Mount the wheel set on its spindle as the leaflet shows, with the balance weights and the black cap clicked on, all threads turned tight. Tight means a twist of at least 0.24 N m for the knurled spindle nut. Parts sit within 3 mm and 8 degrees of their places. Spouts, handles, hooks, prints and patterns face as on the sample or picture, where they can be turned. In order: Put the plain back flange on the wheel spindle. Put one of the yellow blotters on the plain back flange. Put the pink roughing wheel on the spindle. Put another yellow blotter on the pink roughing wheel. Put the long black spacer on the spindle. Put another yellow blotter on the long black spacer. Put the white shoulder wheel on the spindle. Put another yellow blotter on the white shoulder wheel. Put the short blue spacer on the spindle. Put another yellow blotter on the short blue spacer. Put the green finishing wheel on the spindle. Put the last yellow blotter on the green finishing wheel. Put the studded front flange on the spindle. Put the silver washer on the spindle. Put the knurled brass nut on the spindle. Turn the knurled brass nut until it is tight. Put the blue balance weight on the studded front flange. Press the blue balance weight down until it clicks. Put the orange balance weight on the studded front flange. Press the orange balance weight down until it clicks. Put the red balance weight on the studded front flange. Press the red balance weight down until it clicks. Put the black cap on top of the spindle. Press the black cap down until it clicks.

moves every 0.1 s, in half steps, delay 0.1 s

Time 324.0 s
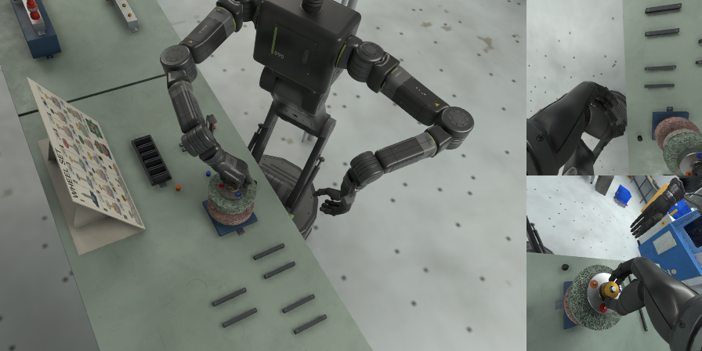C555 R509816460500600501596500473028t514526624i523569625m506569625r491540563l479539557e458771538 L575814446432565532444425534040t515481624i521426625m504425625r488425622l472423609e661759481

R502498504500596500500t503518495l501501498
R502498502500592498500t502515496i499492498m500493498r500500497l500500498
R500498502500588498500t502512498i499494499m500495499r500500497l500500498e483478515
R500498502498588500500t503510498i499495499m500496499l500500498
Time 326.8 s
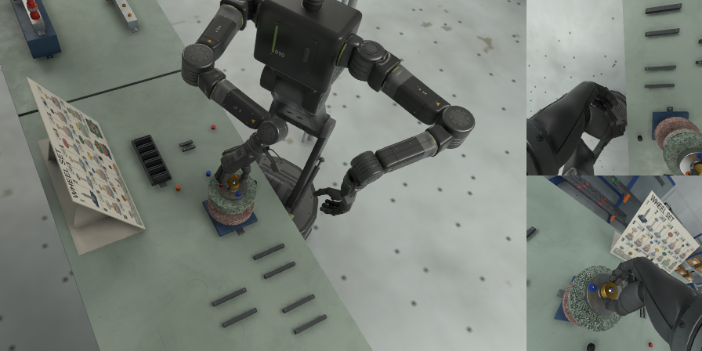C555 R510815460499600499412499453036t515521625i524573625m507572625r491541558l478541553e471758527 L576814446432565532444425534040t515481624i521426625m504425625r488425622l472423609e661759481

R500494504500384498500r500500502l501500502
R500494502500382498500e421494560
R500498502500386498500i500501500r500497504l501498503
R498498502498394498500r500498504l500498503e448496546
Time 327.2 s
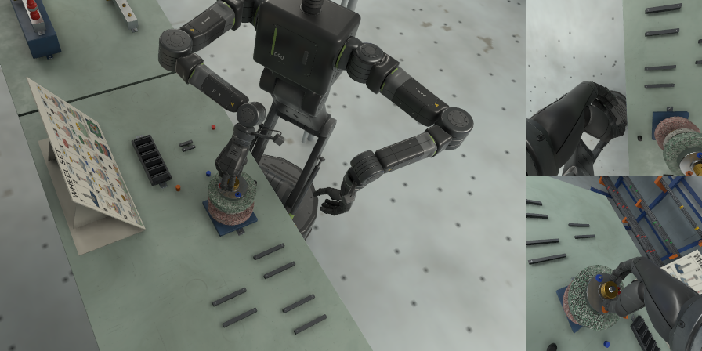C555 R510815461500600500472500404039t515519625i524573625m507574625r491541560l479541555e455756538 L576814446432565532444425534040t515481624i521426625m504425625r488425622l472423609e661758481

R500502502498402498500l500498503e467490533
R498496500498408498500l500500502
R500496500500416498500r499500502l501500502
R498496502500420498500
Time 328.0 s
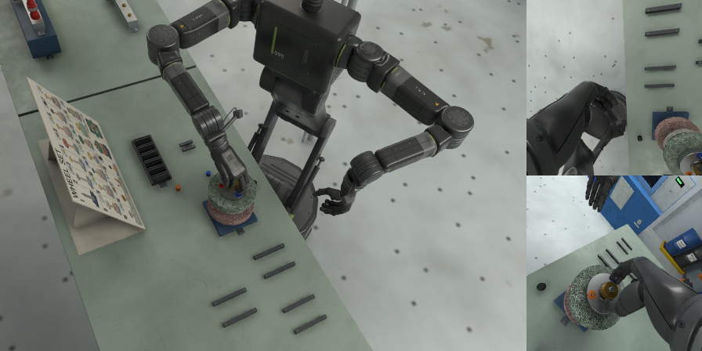C555 R510815460500600500581500441040t515519625i524574625m507574625r490540566l479539560e454767541 L575814446432566532444425534040t515481624i521426625m504425625r488425622l472423609e661758481

R500502504500394500500
R502498502500404498500
R502498502500426498500
R498496504498458500500
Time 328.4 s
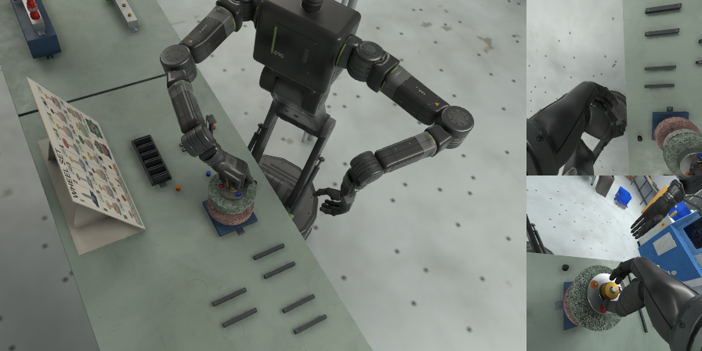C555 R510816460501600501600499502040t515519625i524574625m507574625r490540566l479539560e469770529 L576814446432566532444425534040t515481624i521426625m504425625r488425622l472423609e661758481

R498498506498484502500
hold
hold
R498498502
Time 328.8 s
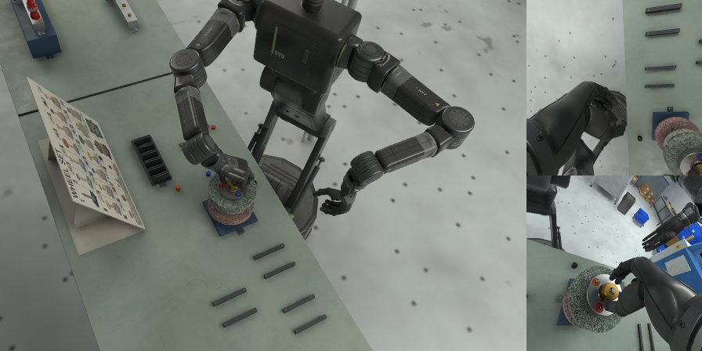C555 R510815461501600500599499514040t515519625i524574625m507574625r490540566l479539560e470769528 L575814446432566532444425534040t515481624i521426625m504425625r488425622l472423609e661758481

R500498502500502500500t500506500i500495500m500495500
R500498502500504500500
R500498502500512500500t500506499i500497499m500497499
R500498504500520500500t501517495i499493498m499493497r500500498l500500498
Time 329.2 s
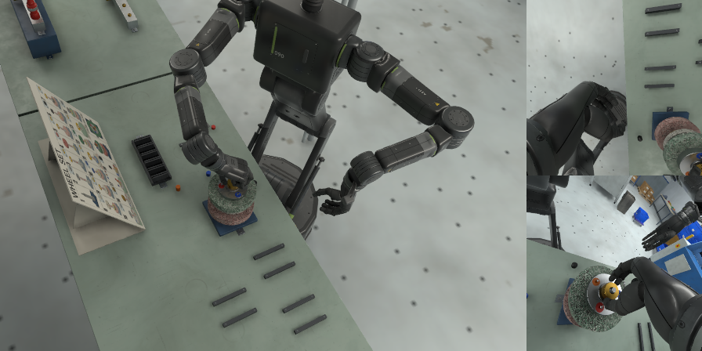C555 R510816460501600501599499512032t515523625i524570625m507570626r490540566l479539560e470770529 L576814446432565532444425534040t515481624i521426625m504425625r488425622l472423609e661758481

R500498504500538500500t501514496i499495499m499495498r500500497
R500498504500562500500t502519495i499493499m499493498r500500497l501500497e440502541
R500498504500584500500t503521494i499491498m500491497r500500497
R500498504500596500500t502522494i499489497m500490497r500500497l501501497
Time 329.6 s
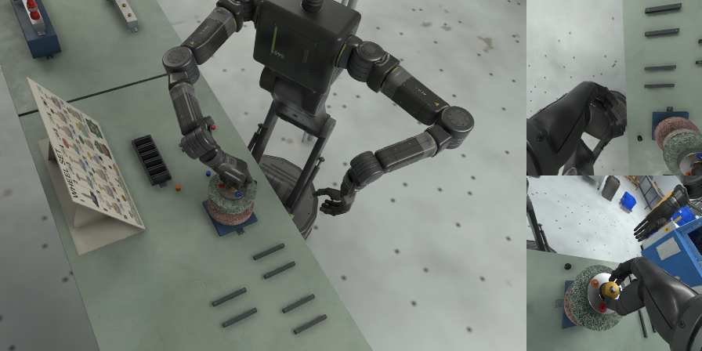C555 R509816460500600501598500481029t515525624i524569625m506569624r490540563l479539557e459770536 L575814446432566532444425534040t515481624i521426625m504425625r488425622l472423609e661758481

R500498502498600500500t502520494i499490497r500500497
R500498502498594500500t502518495i499491498m500491497r500500497l500500498
R500498502500590500500t502515496i499493498m500493498r500501497l500500498
R500498502500588500500t502514497i499494499l500500498e489482509
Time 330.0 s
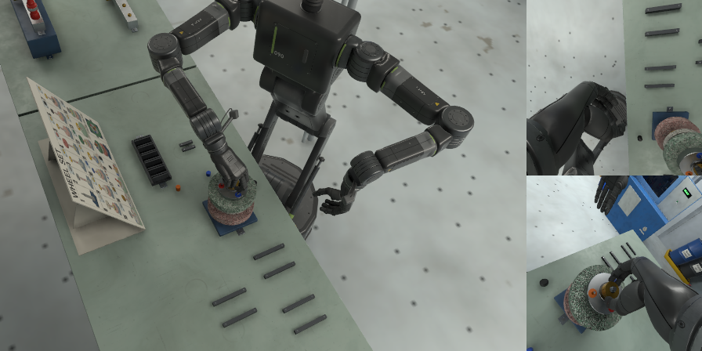C555 R510816461500600500567500426028t515525624i524568625m506569625r490540559l479540554e450766544 L576814446432565532444425534040t515481624i521426625m504425625r488425622l472423609e662758481

R500498502500588500500t502513497m500494499r500501498l500501498
R500498502500590500500t502512497l500501498
R500498502500600500500t502511498i499495499m500495499r500501499
R500498502500608500500t502510498l500501499e541498459
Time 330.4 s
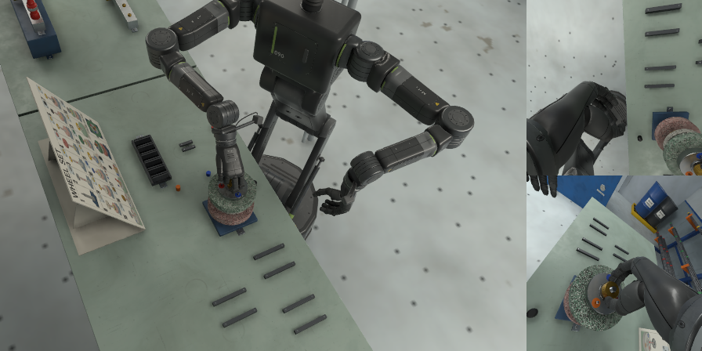C555 R510816461500600500514500401029t515525624i524569625m506569625r490541557l478541552e452765542 L576814446432565532444425534040t515481624i521426625m504425625r488425622l472423609e661758481

R500498502498612500500t502509498i499496499r499501499
R498498502500614500500t502508499m500496499r499501499e573500440
R498498504500614500500t502507499m500497499
R500498504500614500500i499497500r500501500e591506441
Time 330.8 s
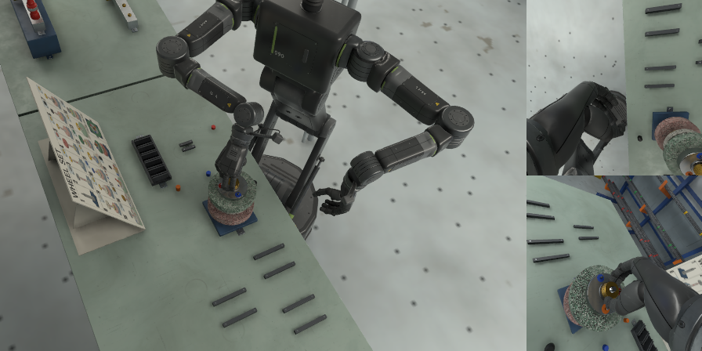C555 R510816460501600499442500418030t515524624i524569625m506569625r490542556l478542551e464765531 L576814446432566532444425534040t515481624i521426625m504425625r488425622l472423609e661758481

R500500504502614500500e595492446
R500498504502610502500t501506498m500498499r500500501l501499501e596482452
R500498504502592502500t500505499i499498499e583480463
R500498504500568502500t500504499m500499500r500499502l501499502e562486477
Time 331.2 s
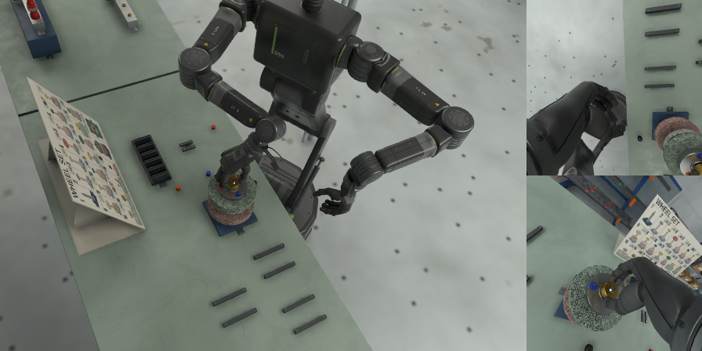C555 R510816460500600500402500480030t516524624i524569626m506569625r490543557l478541551e482763522 L576814446432565532444425534040t515481624i521426625m504425625r488425622l472423609e661758481

R498498504500538500500t500507499i499496499m500497499
Rt501512498i499494499m500495499
Rt501516496i499492498m500492497r500501499l500501499
Rm500493498r500501498
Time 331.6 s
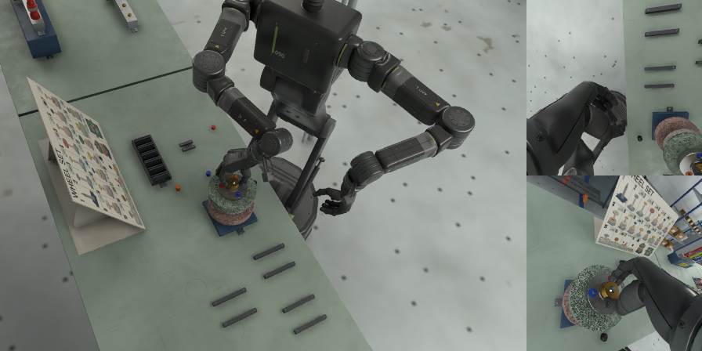C555 R510816460500600500400500503029t516525624i523569625m506569625r490542558l479541553e486763521 L576814446432566532444425534040t515481624i521426625m504425625r488425622l472423609e661758481

Rt501513497m500495499
R500496504500496500500t500506499i500497500m500497500r500499500
R500496504498490500500t500499500i500501500m499500500r500499501l500499501
R498496504498470500500m500501500
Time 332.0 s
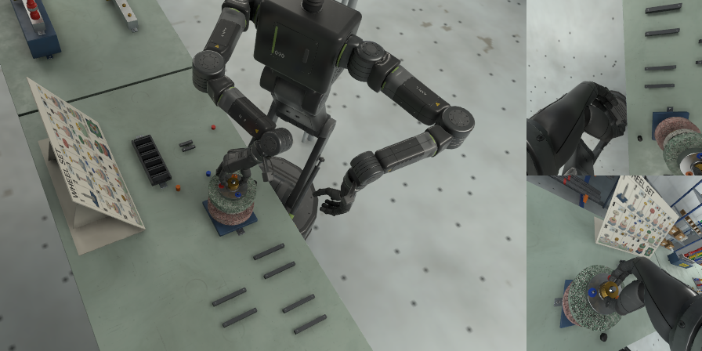C555 R510816460499600500400499501030t516524624i524570625m506569625r490542557l478541552e485762521 L576814446432565532444425534040t515481624i521426625m504425625r488425622l472423609e661758481

R498496504500444500500t500498500i499502500m500502500e455480516
R498496502500418500500t500498500i500502500m501502500
R498496502500398500500t499497500i500503500m500503499
R500494504500386498500e414478545
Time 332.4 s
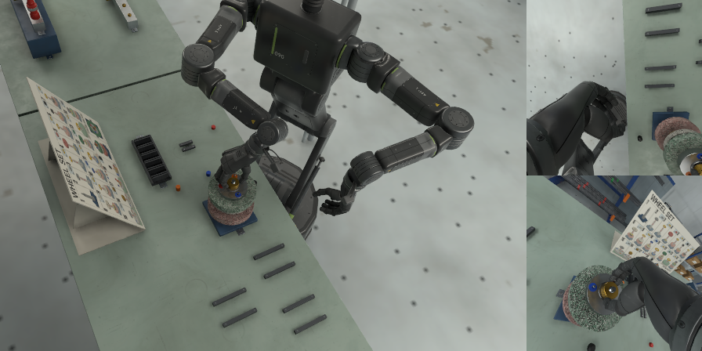C555 R510816460499600500412499453036t516521624i524572625m507571625r490542558l478541553e473759526 L576814446432565532444425534040t515481624i521426625m504425625r488425622l472423609e661759481

R500496504500384498500m500502500r500500502l501500502
R500498504500384498500l501499504
R500500502500384498500r500497504e425498558
R500498502498388498500i500501500m500501500r500497504l500500503
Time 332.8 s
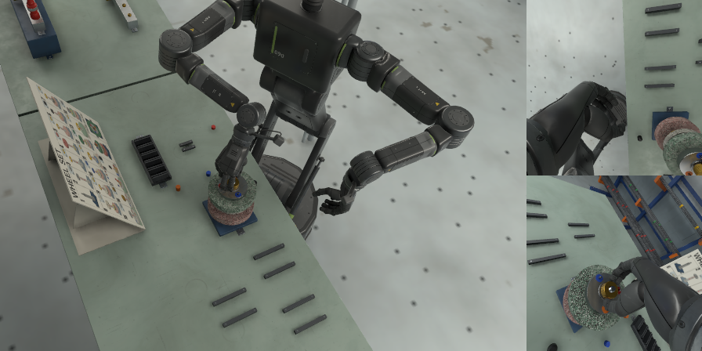C555 R510816461500600501471501404039t515520624i524573625m507573625r490541561l479540556e457757537 L575814446432566532444425534040t515481624i521426625m504425625r488425622l472423609e661758481

R500496502498398498500l500500502e459488541
R500496502498408498500r500500502l500500502
R498496500498416498500
R498498500500420498500r500501501
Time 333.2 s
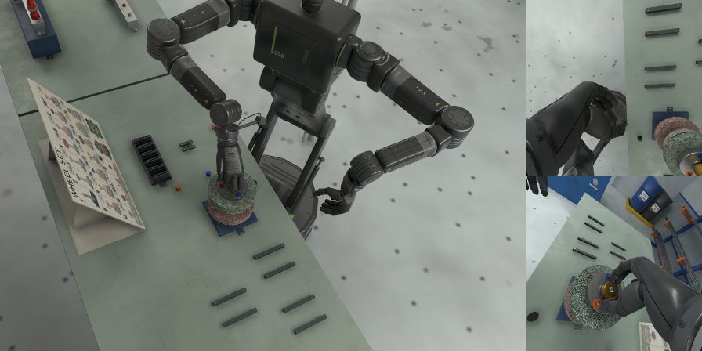C555 R510815461500600500535500406040t515520624i524574625m507574625r490539564l478540558e450756543 L576814446432565532444425534040t515481624i521426625m504425625r488425622l472423609e661758481

R498498500500420498500r500501501l500500501
R500496500498418500500r500501501e513552489
R500500502498416500500r500501501e528574478
R500500504500410500500l501499500
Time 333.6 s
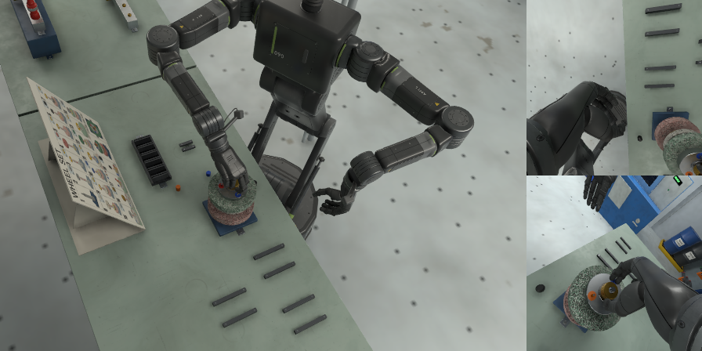C555 R510815460500600500579500438040t515520624i524574625m507574625r490540565l478540559e452765542 L575814446432566532444425534040t515481624i521426625m504425625r488425622l472423609e661758481

R500502504500398500500
R500498504498394500500
R502500504498408500500
R500498504500436500500
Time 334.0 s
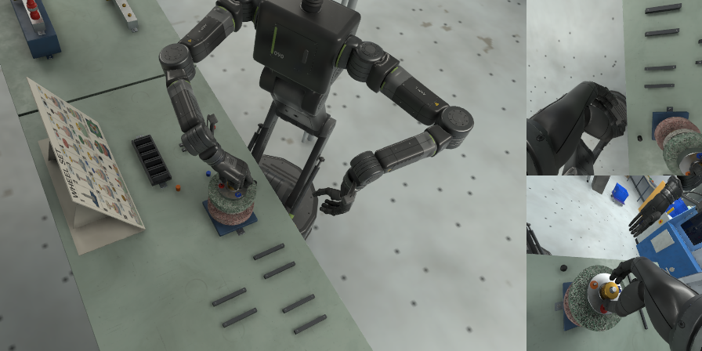C555 R510816460501600500600499499040t515520624i524574625m507574625r490540566l479539559e466770531 L576814446432566532444425534040t515481624i521426625m504425625r488425622l472423609e661758481

R498498504500466500500
hold
R498498504
hold
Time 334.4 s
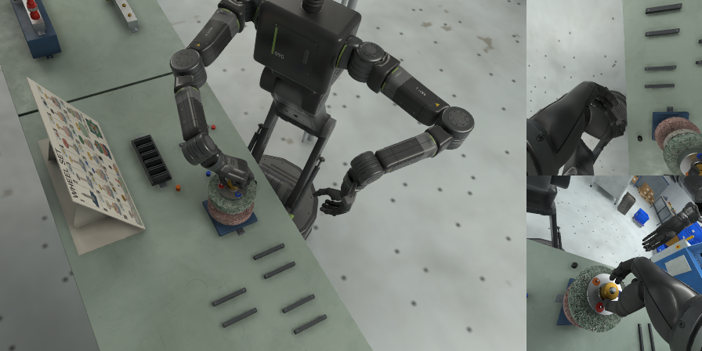C555 R510816461501600501599499514040t515520624i524574625m507574625r490540566l479539559e470769528 L576814446432566532444425534040t515481624i521426625m504425625r488425622l472423609e661758481

hold
hold
hold
R500500502
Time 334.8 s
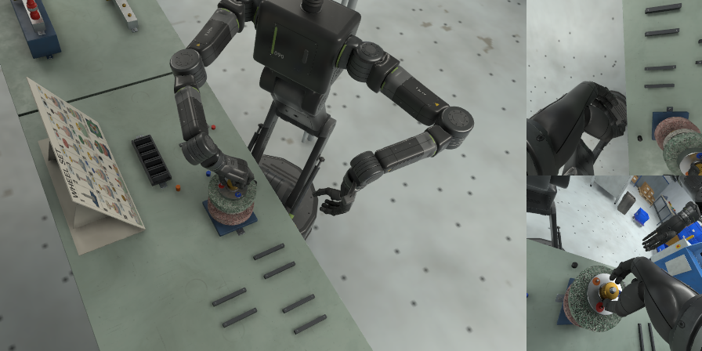C555 R510816460501600501599499514040t515520624i524574625m507574625r490540566l479539559e471769528 L576814446432565532444425534040t515481624i521426625m504425625r488425622l472423609e661758481

hold
hold
hold
R500498502500502500500t500505500i500496500m500496500
R500496502500508500500m500495500
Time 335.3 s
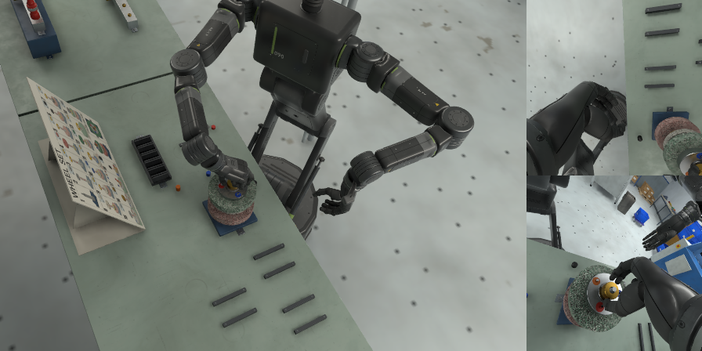C555 R510816460501600501599499514038t515521624i524573625m507573625r490540566l479539559e471769528 L576814446432565532444425534040t515481624i521426625m504425625r488425622l472423609e661758481

R500496504500516500500i500496500
R498498504500528500500t500504499i500499500m500499500
R500498504500550502500t501515496i499495499m499496498r500500498l500501498
R500498504500574502500t502524493i499491498m499492497r500500497l500500497e434502549
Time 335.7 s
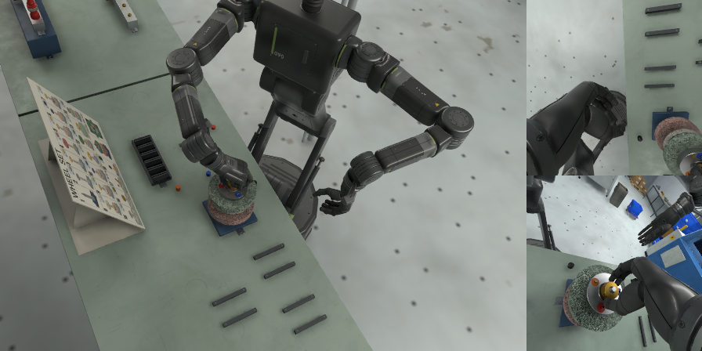C555 R509816460500600501600500495030t514524624i524570625m506569625r490540565l479539559e465771532 L575814446432565532444425534040t515481624i521426625m504425625r488425622l472423609e661758481

R500498504498590500500i499490497m500492497
R500496504498598498500t503523493i499488497m500491497r500500497l501500498
R502496504498596498500t504521494r500500497l501501498
R502496502500590500500t504519495i498489498m500491498l501501498e465462529
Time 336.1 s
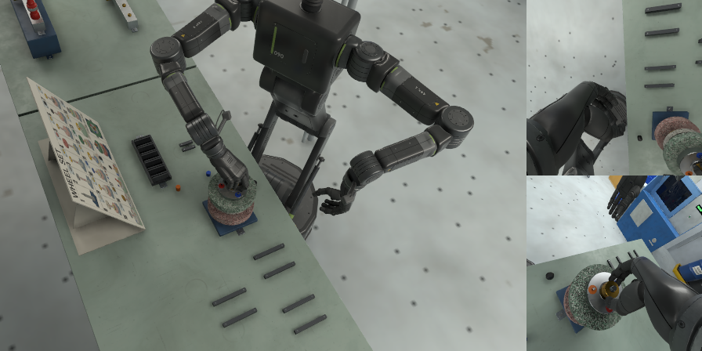C555 R509816460500600500577500437028t513526624i524569625m506569624r490540561l479539555e452769542 L575814446432566532444425534040t515481624i521426625m504425625r488425622l472423609e662758481

R502496502500586500500t504518495i498491498m500492498r500500497l500500498e483468513
R502496502500586500500t504516496i498493498m500494498l500500498
R502498502500588498500t504513497i499494499m500496499r500501497l500500498
R502498502500592500500t503509498i499496499m500497499l500501498
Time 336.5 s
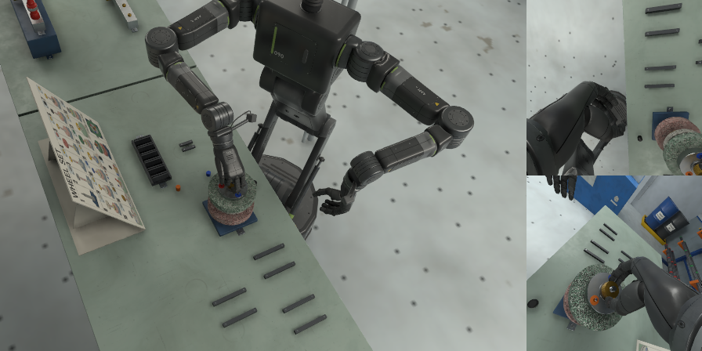C555 R509816460500600500531500405029t514525624i523569625m506568625r491540558l479540553e450764544 L576814446432565532444425534040t515481624i521426625m504425625r488425622l472423609e662758481

R502498502500602500500t503508498m500498499r499501498
R502498502500610500500i499497499r499501499l500501499
R500498502500616500500i500495499l500501499
R500498500500616502500t504513498i499493499m500495499r500502499e579506438
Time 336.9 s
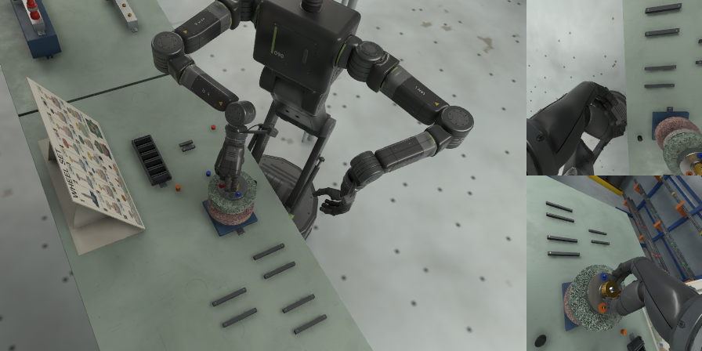C555 R510816461501600499461500408030t514525624i523570625m506569624r490542557l478541551e458764536 L576814446432566532444425534040t515481624i521426625m504425625r488425622l472423609e661758481

R500496500500616502500t504518496i499491498m500493498
R500496502502616502500t504519495i499491498e597508442
R500498502502616500500t505517495i499493498m500495498e599496448
R500498502502604500500t505514497i499495499m500496499e592482455
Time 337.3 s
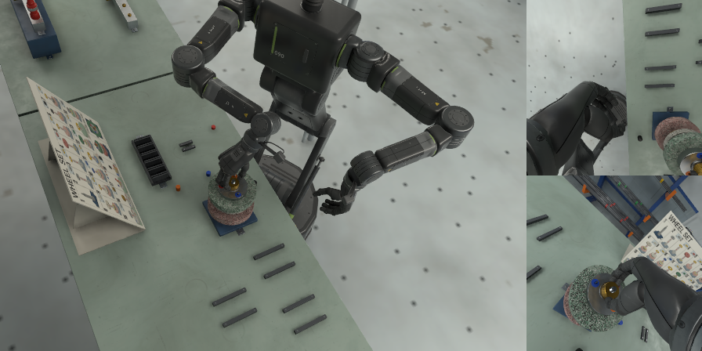C555 R510816460501600499408500461028t513525624i524569625m506568625r490543556l478542551e475765525 L576814446432566532444425534040t515481624i521426625m504425625r488425622l472423609e661758481

R500496502502586502500t505511498i499496499m500497499
R500496504502558502500t505510498e556490479
R500496504502530500500t505509498m500497499
Rm500497499
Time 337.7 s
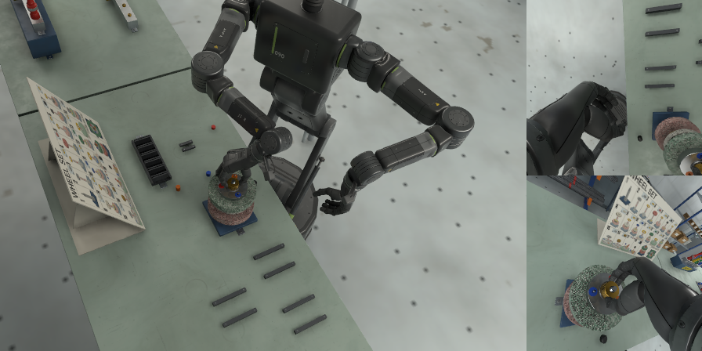C555 R510816460499600499400499502029t514525624i523570625m506569625r490543556l478542551e485763521 L576814446432565532444425534040t515481624i521426625m504425625r488425622l472423609e661758481

hold
Rt504510498
Rt503508498i499496499
R498496502502496500500t501503500i500499500m500499500
R498496502502486500500t500499500i500501500m500501500
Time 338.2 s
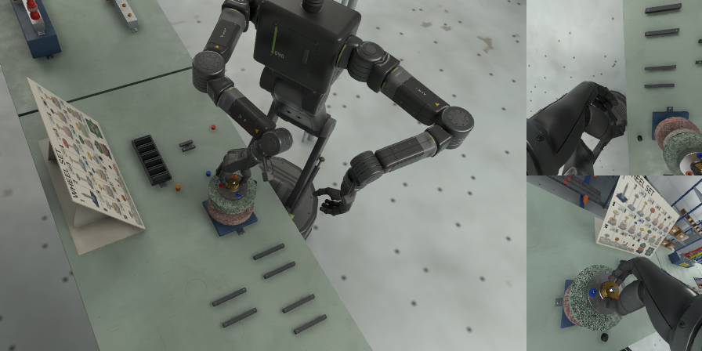C555 R510816460499600499400499503030t514525624i523570625m506569625r490543556l478542551e485763521 L576814446432565532444425534040t515481624i521426625m504425625r488425622l472423609e661758481

R498496502500460500500t500499500i500501500m500502500
R500496504500434498500t500498500i500502500m500502500
R498496506502408498500t500498500i500503500m500502500e429476528
R498496506502394500500t500497500m500502500 Le502502502
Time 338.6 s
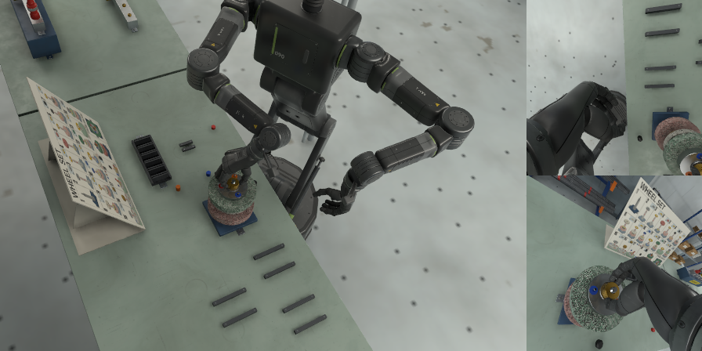C555 R510816460500600499404500471034t514522624i523571625m506571625r490543556l478542551e476761525 L576814446432565532444425534040t515481624i521426625m504425625r488425622l472423609e661758481

R498496504500386500500t500498500e410476551
R500502506500384500500
R500494504500382498500r500498502l500499502
R500498504500384498500t501499500m500501500r500499504l500499503e431498557
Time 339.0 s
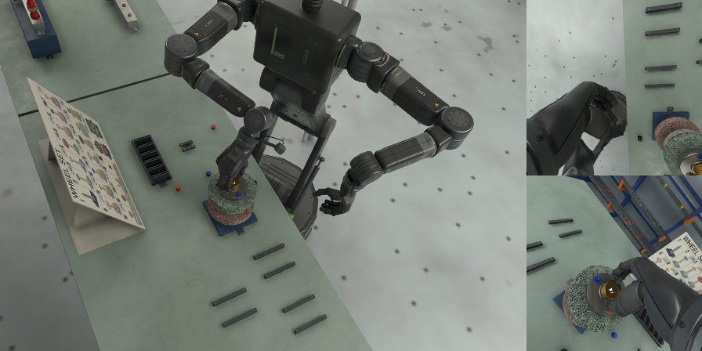C555 R510816460500600499451499413038t514520624i523573625m506573625r490543556l478542551e459758535 L575814446432565532444425534040t515481624i521426625m504425625r488425622l472423609e661759481

R500498502500392498500r500497505l500500505
R500496502500400498500i500501500r500499506l500499504e463486533
R498498500500408498500r500500504
R498496500498414498500r500501503l500500502
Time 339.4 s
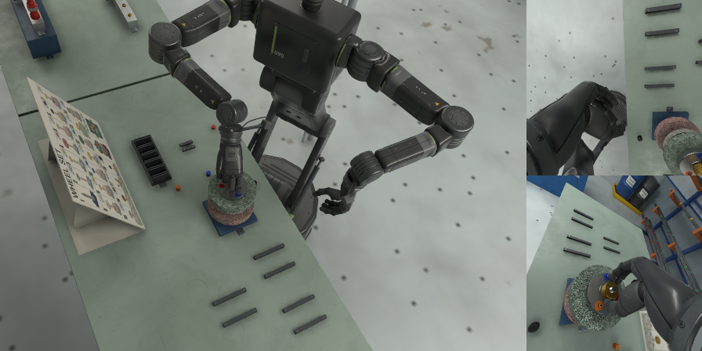C555 R510816461500600500522500402040t515519624i523574625m506574625r490540562l478540556e451756543 L575814446432566532444425534040t515481624i521426625m504425625r488425622l472423609e661758481

R500498500498420498500r500500502l501500502
R498498502500418498500r500500502
R498498502500416500500e522556482
R500498502500412500500r500500501l500499501e538572473
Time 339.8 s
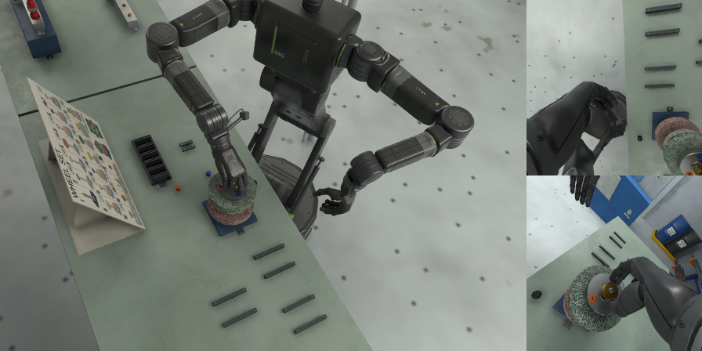C555 R510816460501600500570500429040t515519624i523574625m506574625r490541565l479540558e452763542 L576814446432566532444425534040t515481624i521426625m504425625r488425622l472423609e661758481

R502502504500402500500
R500500504500394500500
R500500502498402500500l500500501
R502498502498422500500
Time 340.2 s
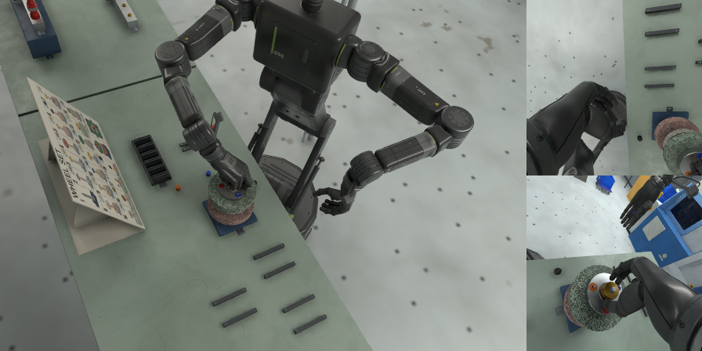C555 R510816460501600501599500487040t515519624i523574625m506574625r490541566l478539559e465771532 L575814446432566532444425534040t515481624i521426625m504425625r488425622l472423609e661758481

R500498504500454500500
hold
hold
hold
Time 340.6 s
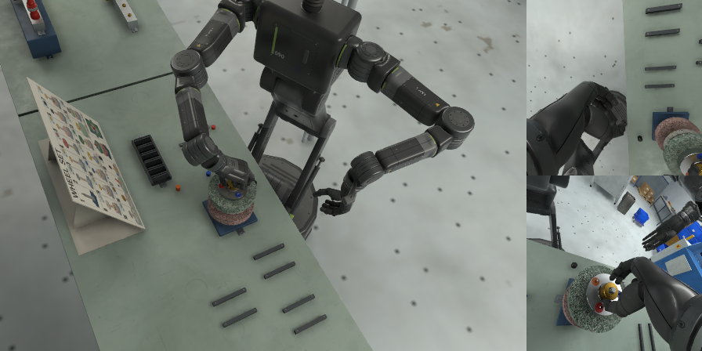C555 R510816460501600501599499514040t515519624i523574625m506574625r490541566l478539560e471770528 L576814446432565532444425534040t515481624i521426625m504425625r488425622l472423609e661758481

hold
hold
R500498502500504500500t500502500i500498500m500498500
R500498502498508500500t500505500i500495500m500495500
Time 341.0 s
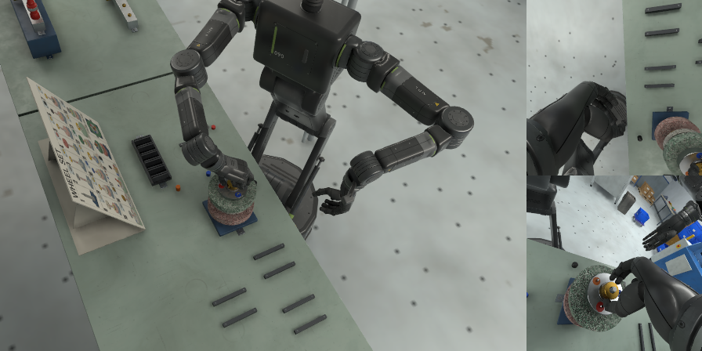C555 R510816460501600501599499514040t515519624i523574625m506574625r490541566l478539560e471770528 L575814446432566532444425534040t515481624i521426625m504425625r488425622l472423609e661758481

R498498504498516500500
R498498504500528500500t500504500i500499500m500499500
R500498504500550500500t501516496i499494498m500494498r500500498l501500498
R500498504500572500500t503526492i499488497m500489496r500500497e436506547
